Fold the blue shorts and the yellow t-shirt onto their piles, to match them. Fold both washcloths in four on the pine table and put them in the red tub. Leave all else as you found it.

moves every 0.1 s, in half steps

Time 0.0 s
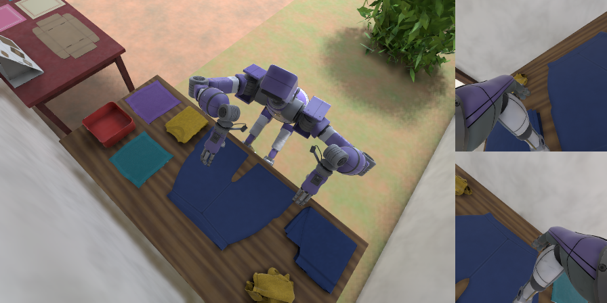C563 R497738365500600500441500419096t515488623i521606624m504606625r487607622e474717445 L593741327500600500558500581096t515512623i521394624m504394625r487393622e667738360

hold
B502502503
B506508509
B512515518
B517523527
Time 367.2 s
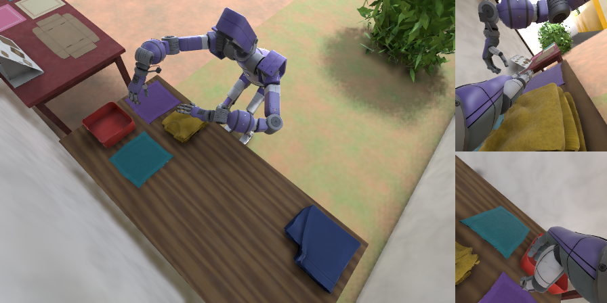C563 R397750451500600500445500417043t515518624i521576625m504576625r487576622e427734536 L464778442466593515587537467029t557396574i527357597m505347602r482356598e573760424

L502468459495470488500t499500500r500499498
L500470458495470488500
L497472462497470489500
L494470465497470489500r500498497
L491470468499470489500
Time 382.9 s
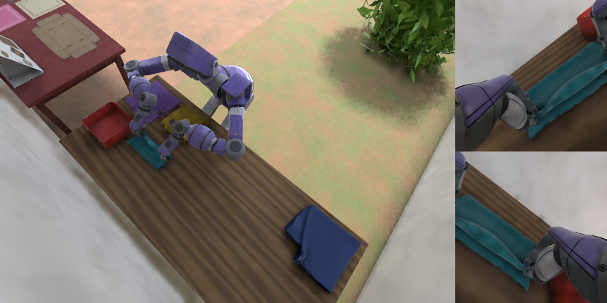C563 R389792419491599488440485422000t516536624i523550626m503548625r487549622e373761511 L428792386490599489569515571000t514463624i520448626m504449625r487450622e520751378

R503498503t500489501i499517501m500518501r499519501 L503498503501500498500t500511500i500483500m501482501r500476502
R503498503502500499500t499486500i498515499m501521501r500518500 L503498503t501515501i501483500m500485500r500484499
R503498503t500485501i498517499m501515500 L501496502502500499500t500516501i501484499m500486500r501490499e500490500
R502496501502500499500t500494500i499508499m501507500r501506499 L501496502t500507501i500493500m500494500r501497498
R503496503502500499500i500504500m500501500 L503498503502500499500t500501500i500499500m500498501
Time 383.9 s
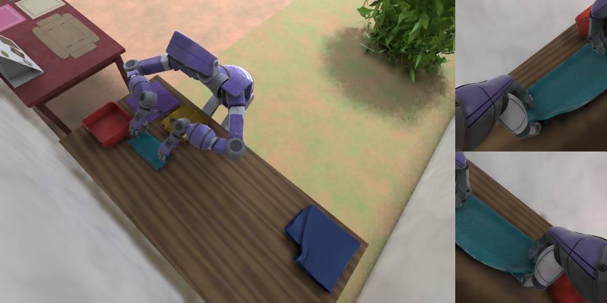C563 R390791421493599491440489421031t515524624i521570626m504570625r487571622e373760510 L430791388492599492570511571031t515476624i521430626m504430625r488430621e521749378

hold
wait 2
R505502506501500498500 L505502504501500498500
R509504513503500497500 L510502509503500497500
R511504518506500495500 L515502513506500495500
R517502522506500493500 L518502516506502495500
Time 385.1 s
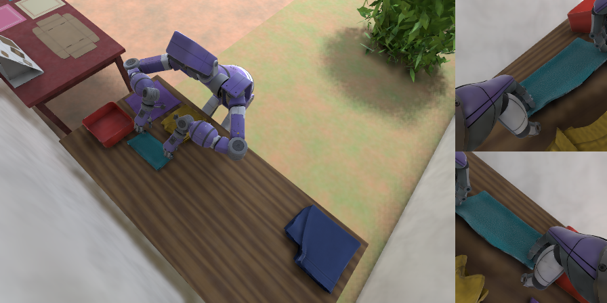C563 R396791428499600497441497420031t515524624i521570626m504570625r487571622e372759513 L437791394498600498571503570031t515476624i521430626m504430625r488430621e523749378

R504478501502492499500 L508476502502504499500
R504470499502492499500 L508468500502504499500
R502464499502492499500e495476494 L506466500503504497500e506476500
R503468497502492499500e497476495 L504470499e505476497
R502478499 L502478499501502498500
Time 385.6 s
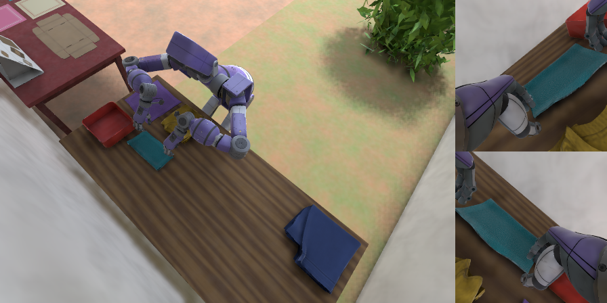C563 R397783428500600500447500415031t515524624i521570626m504570625r487571622e372754512 L438783394500600500573500568031t515476624i521430626m504430625r488430621e525744378

R502488499 L501488498
R500496500 L501496498500502500500
hold
hold
R502492494500492500500t500497500i500503500m500503500r500502500 L504490493500502500500
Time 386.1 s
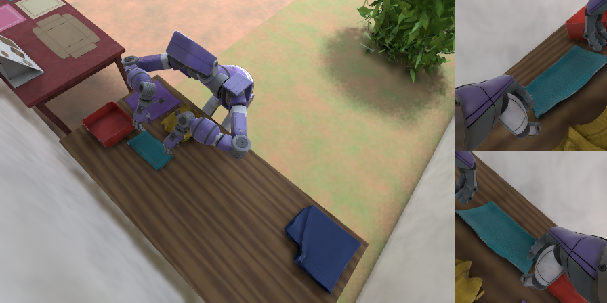C563 R398781428500600500447500415031t515524624i521570626m504570625r487571622e371753511 L439782394500600500574500567031t515476624i521430626m504430625r488430621e525743378

R502482486500484500500r500503500 L506480485500504500500
R505474476500476500500 L513470477500506500500
R506468473500472500500r500501500 L517466472500508500500
R509466469500468500500 L520464468500508500500
R511470470500468500500 L520466468500508500500
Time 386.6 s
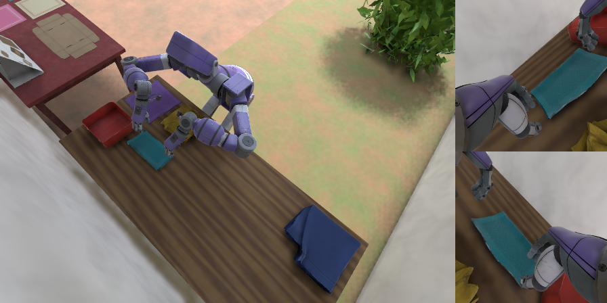C563 R399774422500600500468501405037t515521624i521573626m504573625r487574622e372751507 L442774388500600500578500563031t515476624i521430626m504430625r488430621e532741379

R511474470498468499500 L521468471500508500500
R512480468498470499500 L523470471502508501500
R512486468500470500500 L526474470500508500500
R514490467500468500500 L527478471500508500500
R514494467500468500500 L529480473500508500500
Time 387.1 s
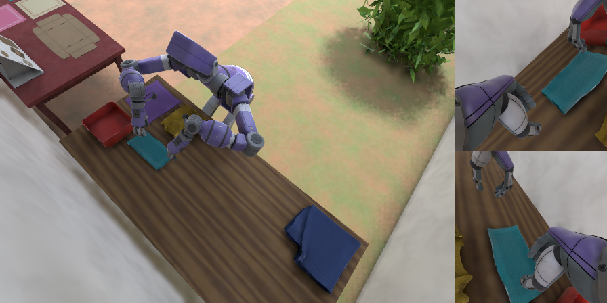C563 R402769413500600500497500400037t515521624i521573626m504573625r487574622e373750500 L449766380500600500583500556031t515476624i521430626m504430625r488430621e541739381

R517498465498470499500 L531482472
R518502466498470499500 L531484472500504500500
R519502464500468500500e513500464 L533484472
R519502464500468500500e513496462 L534486470500504500500
R522504463500470500500e516498461 L536486471500504500500e531496513
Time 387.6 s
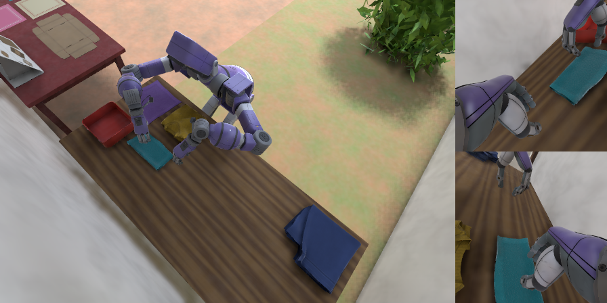C563 R407769404500600500527500404037t515521624i521573626m504573625r487574622e376750491 L458762372500600500585500553031t515476624i521430626m504430625r488430621e549739384

R524506461500470500500 L538488472e531494513
R524506461498470499500 L538488472500504500500
R524510461498468499500 L538490470
R526512460500468500500 L540492470500504500500
R529516459500470500500 L541494473
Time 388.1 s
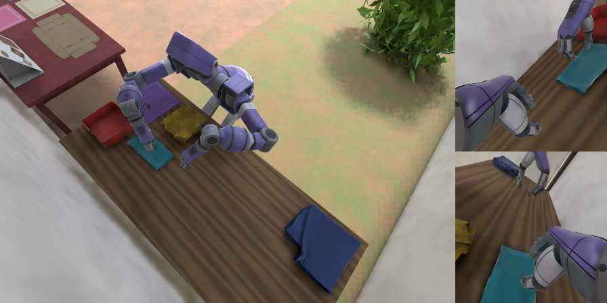C563 R414772393501600500554500416037t515521624i521573626m504573625r487574622e383751478 L468759364500600500587500550031t515476624i521430626m504430625r488430621e558739388

R529518459499472502500 L541496473500502500500
R522516469499476502500 L534498477500502500500
R514512479498484499500 L523498486500502500500
R507506490498492499500 L511498493
R501502496
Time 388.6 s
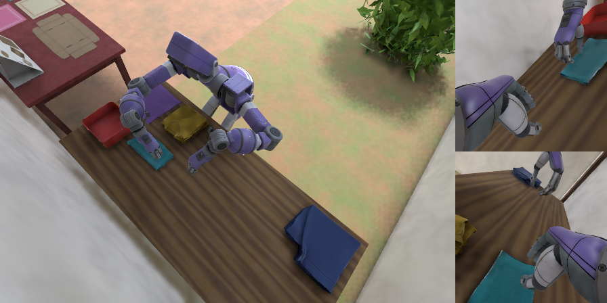C563 R419775385500600500569500428037t515521624i521573626m504573625r487574622e390751469 L476758359499600500588501548031t515476624i521430626m504430625r488430621e563740390

R500500500500500500500
hold
R501502498t500499500i500501500m500501500r500501500
R506508495500498500500
R513516491500496500500
R517524486500494500500t500499500
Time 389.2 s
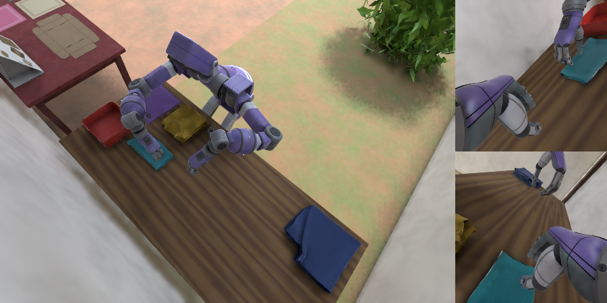C563 R421777384501600500570500429038t515520624i521574626m504574625r487574622e391752468 L476758359500600500588500548031t515476624i521430626m504430625r488430621e563740390

R519532485500494500500
R519536487500492500500
R515538490500492500500
R511538491
R506538493e504512499
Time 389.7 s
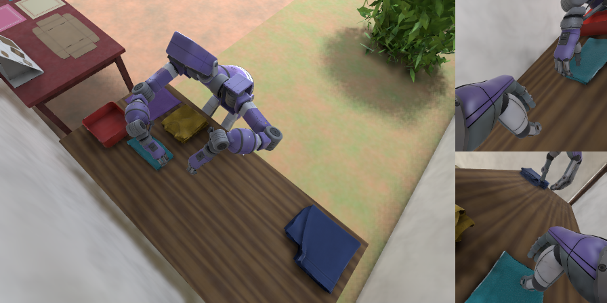C563 R425787381501600500574500433039t515520624i521574626m504574625r487575622e395757465 L476758359500600500588500548031t515476624i521430626m504430625r488430621e563740390

R505532497
R502524499
hold
hold
hold
R500500500
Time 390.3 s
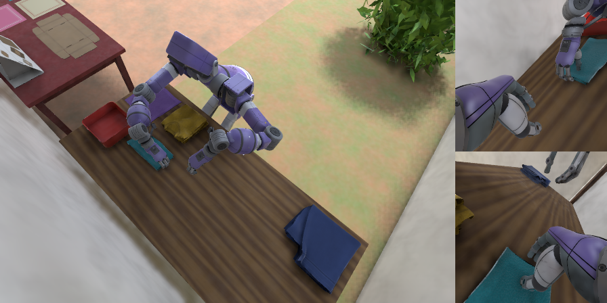C563 R426792380501600500574500433039t515520624i521574626m504574625r487575622e395759465 L476758359500600500588500548031t515476624i521430626m504430625r488430621e563740390

hold
R500504500
R500506500
R500506500
R500508500
R500508500
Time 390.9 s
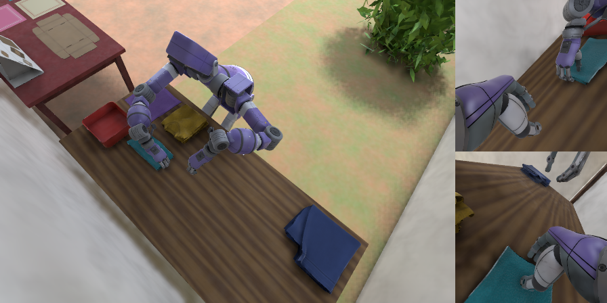C563 R426793380501600500574500433039t515520624i521574626m504574625r487575622e395760465 L476758359500600500588500548031t515476624i521430626m504430625r488430621e563740390

R500508500
R500508500
R500508500
L500502500
Rt500500501
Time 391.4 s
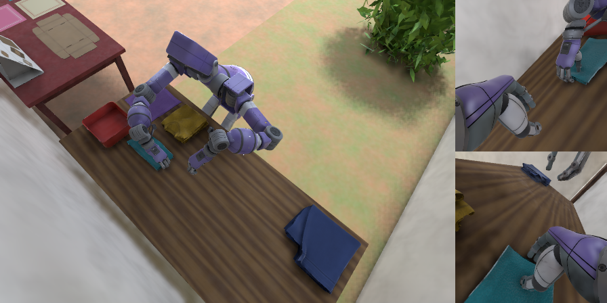C563 R426794380500600500574500433039t515520624i521574626m504574625r487575622e395760465 L476758359500600500588500548031t515476624i521430626m504430625r488430621e563740390

hold
hold
R500508500500498500500
Rt500499500
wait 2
Rt500505500i500494500m500495500r500495500
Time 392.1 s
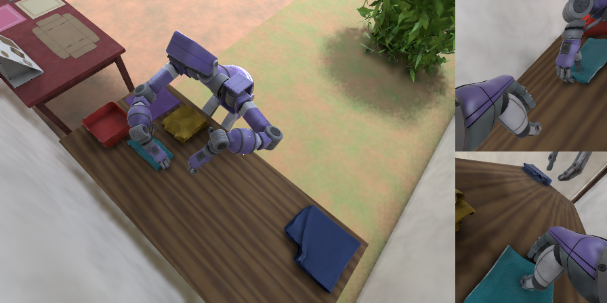C563 R426794380500600500575500434039t515520624i521574626m504574625r487574622e395760465 L476758359500600500588500548031t515476624i521430626m504430625r488430621e563740390

R498508501
Ri500494500m500495500r500495500
R499506502t500505500i500493500m500495500r500495500
R499508502t499505500i500494500m500495500r500495500
R498508501t500506500i500493500m500495500r500495500
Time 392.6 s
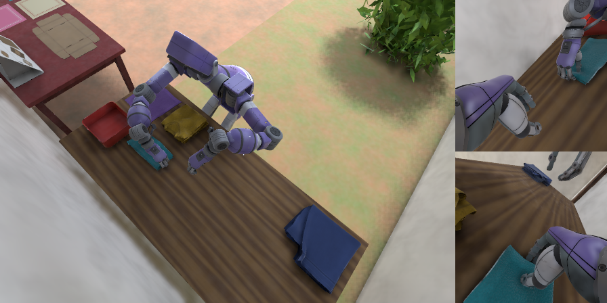C563 R425794381500600500575500434026t515523625i521563626m504565625r487566622e395760466 L476758359500600500588500548031t515476624i521430626m504430625r488430621e563740390

Rt500507500i500493500m500495500r500495500
Rt500507500i500493500m500495500r500495500
R499508502t500503499i500493499m500495500r500495500
R498508501i500492499m500495500r500494500
Ri500493499m500494500r500494500
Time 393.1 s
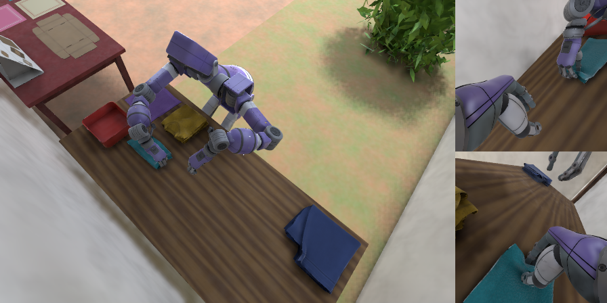C563 R425794381500600500575500434015t515526625i521555626m504558626r487558622e395760466 L476758359500600500588500548031t515476624i521430626m504430625r488430621e563740390

R498506501i500493499m500494500r500494500
Ri500493499m500494500r500494500
R498508501i500493498m500494499r500494500
R498508501t500501500m500494499r500494500
Rt501508499i499495498m500497499r500495499
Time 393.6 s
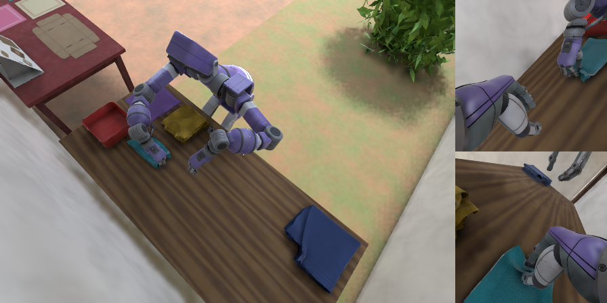C563 R425794381500600500575500434009t515526624i521549625m504550626r487549622e394760466 L476758359500600500588500548031t515476624i521430626m504430625r488430621e563740390

R497508503t502521495i498488495m501495497
Rt504533488i497481491m501491495
Rt505536486i498479489m501490494
hold
Rm502490494
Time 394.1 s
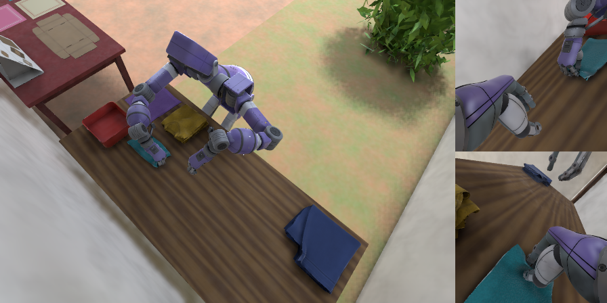C563 R424794382500600500575500434003t514532623i521550626m503550625r487547621e394760467 L476758359500600500588500548031t515476624i521430626m504430625r488430621e563740390

Rt505533486m502489494
hold
R501506498
R498502499
R498492501m500488494
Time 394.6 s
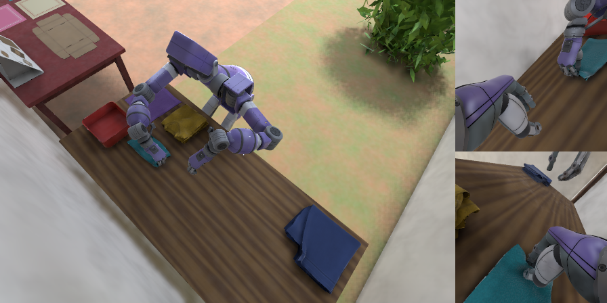C563 R424794382500600500575500434003t514533623i521551626m505550626r487547621e394760467 L476758359500600500588500548031t515476624i521430626m504430625r488430621e563740390

R495480503
R492468506i497476488
R489464509
R486462511m500488493
R486466513
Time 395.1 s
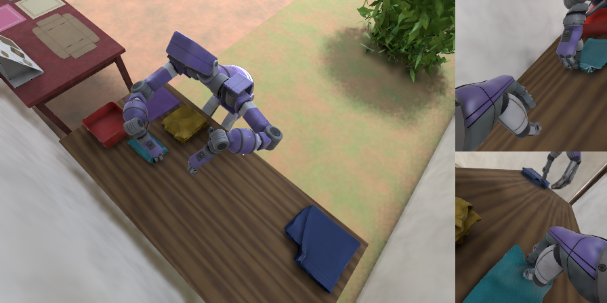C563 R421785384500600500575500434003t514533623i522551626m506550626r487547621e392757468 L476758359500600500588500548031t515476624i521430626m504430625r488430621e563740390

R483470516
R480470519501500498500
R477472520
R478476518498500499500
R483486516
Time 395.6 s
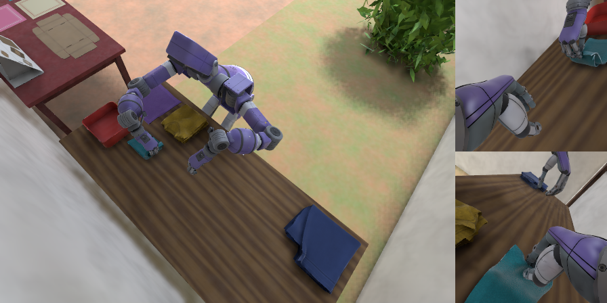C563 R416778389501600499575499434003t515533623i522551626m506550626r487547621e388754471 L476758359500600500588500548031t515476624i521430626m504430625r488430621e563740390

R488492511
hold
hold
hold
R492496506501500498500
R483490514
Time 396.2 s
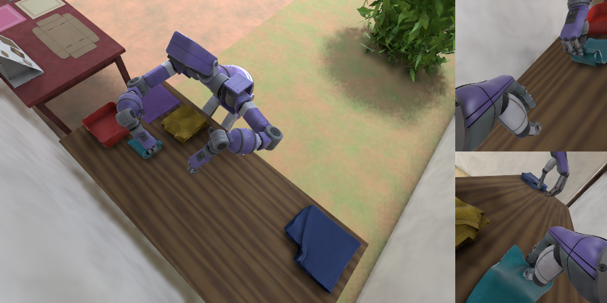C563 R414777390501600499575498434003t515533623i522551626m506550626r487547621e387754473 L476758359500600500588500548031t515476624i521430626m504430625r488430621e563740390

R477486520499500498500
R474486524497500497500
R469490526e480500532
R469494526499500498500e481498530
R471498527497500497500
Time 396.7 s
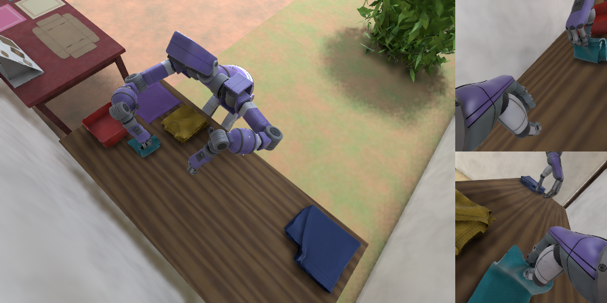C563 R407774397504600497575495434003t515533623i522551626m506550626r487547621e382754480 L476758359500600500588500548031t515476624i521430626m504430625r488430621e563740390

R471502527497500497500
R469510526499500496500
R469514526497500495500
R469518526
R470520524497500497500
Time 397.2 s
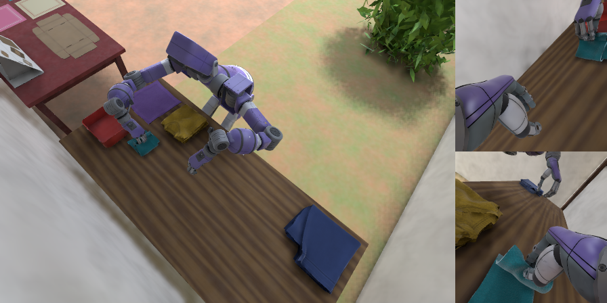C563 R399776404507600494574491434003t515533623i522551626m506550626r487547621e378758488 L476758359500600500588500548031t515476624i521430626m504430625r488430621e563740390

R474524524497500495500
R477524522
R477528520499500498500
R478530518497500497500
R478532518497500497500
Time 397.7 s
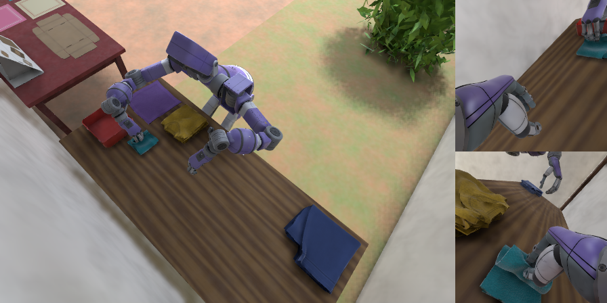C563 R392784410510599491574487434003t515533623i522552626m506550626r487547621e377763496 L476758359500600500588500548031t515476624i521430626m504430625r488430621e563740390

R480534517
R486528513499500498500
R491520508
hold
R499504502
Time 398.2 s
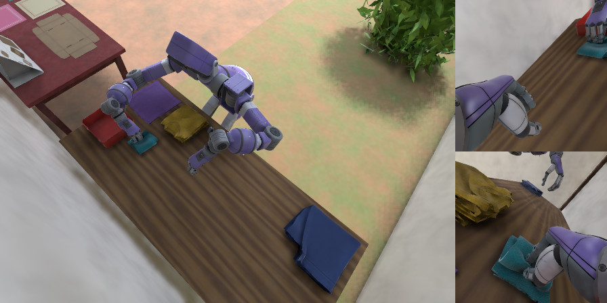C563 R389789413512599490574485434003t515533623i522552626m506550626r487548621e376766500 L476758359500600500588500548031t515476624i521430626m504430625r488430621e563740390

hold
R500502500
Rt504531487i496476488
Rt503523492i498485493m498494495r500504501
R498500501501500502500t501507498i499502499m498507499r499514501
R498500501503500505500t500495501i499513500m498515499r500516501e496488501
R498500501505500506500t500493501i496513499m499514499r501512499
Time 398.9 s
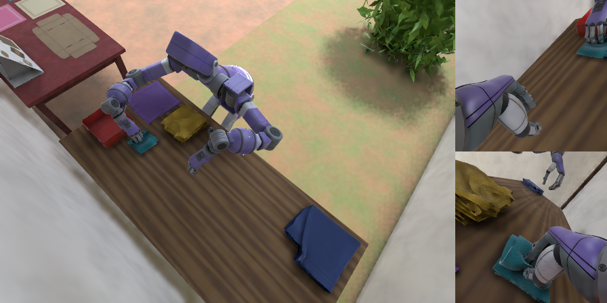C563 R388790413510599491574487434008t514534623i523556626m504558626r486559622e376765500 L476758359500600500588500548031t515476624i521430626m504430625r488430621e563740390

R498498501505500506500t501491501i497514498m500512499r501509499
R498498501507500506500i498508500m500504500
R497498503507500506500t500499500i500503500
R497496503504500507500
R497496503504500507500t500503500i501500500r500498500
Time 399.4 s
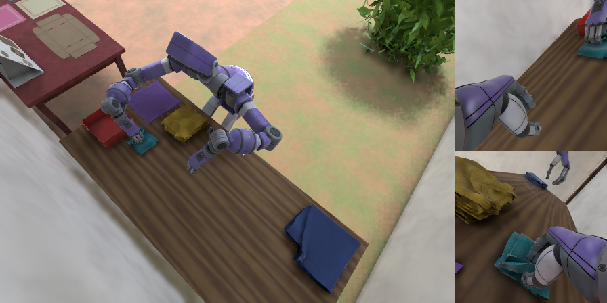C563 R387789414504600496574495433027t515526624i521568625m504568625r487567621e376763499 L476758359500600500588500548031t515476624i521430626m504430625r488430621e563740390

R498498501505500506500t500507499i500499500r500496500
R498500501505500504500t501510498i500497499m500498499
R498500501503500503500
Rt500503500i500498500r500498500
Rt500499500
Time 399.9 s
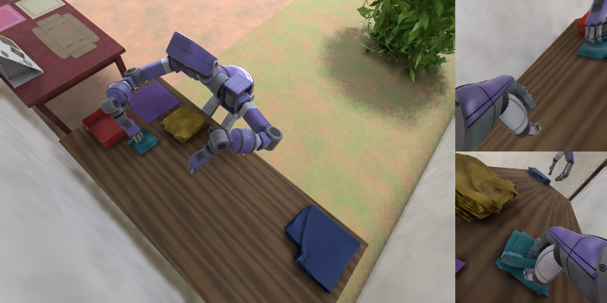C563 R387789414500600500575499433016t516535623i521566625m504566624r487563621e376761498 L476758359500600500588500548031t515476624i521430626m504430625r488430621e563740390

Rt500497501i500501501
Rr500499500
Rt500498501m500500501
hold
R499500502502500501500r500499500
R496500505505498506500m500499500
R491498508509498511500r500499500
R488496511516500517500
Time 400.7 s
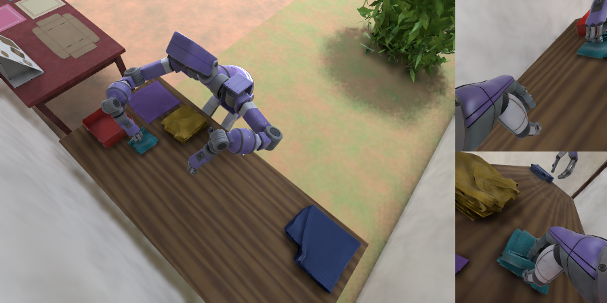C563 R386789416496600503575505434019t515531624i521566625m504565625r487561621e376760497 L476758359500600500588500548031t515476624i521430626m504430625r488430621e563740390

R485492514519500520500
R483486516516500517500
R483482516511500512500
R488476511t500495500m500502500r500507500
R494472505
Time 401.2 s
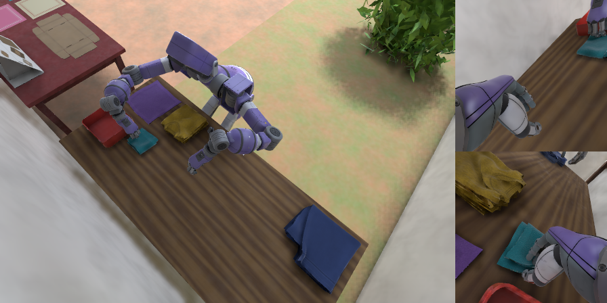C563 R381784420484598515573522436020t515531624i521566625m504565625r487562621e375754495 L476758359500600500588500548031t515476624i521430626m504430625r488430621e563740390

R500468500498500499500
R501464498495500496500
R502470499495500494500
R503478497495500494500
R506484493495500494500
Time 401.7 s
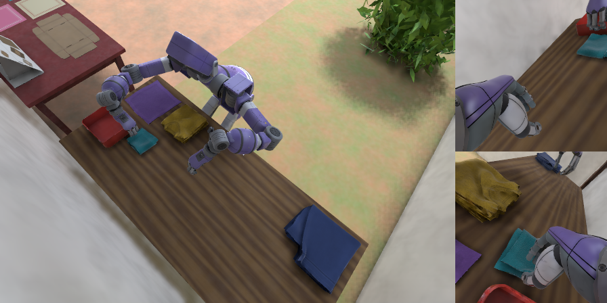C563 R381776419487598511574518435025t515527624i521566625m504567625r487568621e375752494 L476758359500600500588500548031t515476624i521430626m504430625r488430621e563740390

R509488490495500494500
R514490487495500494500
R520492483495500494500
R523492480495500494500e503494488
R526494476495500494500
